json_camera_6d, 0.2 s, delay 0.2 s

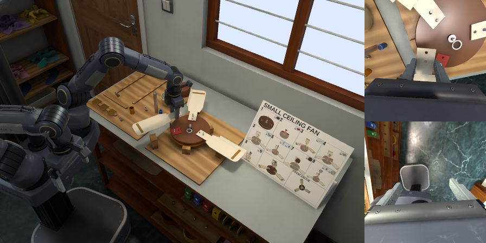R -339 161 991, 1 72 69, -39 64 -66, 110. L -39 -41 1563, -1 72 69, 49 61 -63, 40. Base. Camera 1201, -1 -72 -69
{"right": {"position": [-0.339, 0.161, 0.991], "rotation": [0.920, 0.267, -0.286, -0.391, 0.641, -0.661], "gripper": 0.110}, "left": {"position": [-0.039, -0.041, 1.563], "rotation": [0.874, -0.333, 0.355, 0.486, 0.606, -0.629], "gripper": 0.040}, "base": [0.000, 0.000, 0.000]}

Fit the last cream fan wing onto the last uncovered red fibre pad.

{"right": {"position": [-0.339, 0.161, 0.991], "rotation": [0.920, 0.266, -0.287, -0.391, 0.641, -0.660], "gripper": 0.110}, "left": {"position": [-0.044, 0.014, 1.532], "rotation": [0.940, -0.223, 0.258, 0.340, 0.649, -0.681], "gripper": 0.000}, "base": [0.000, 0.000, 0.000]}
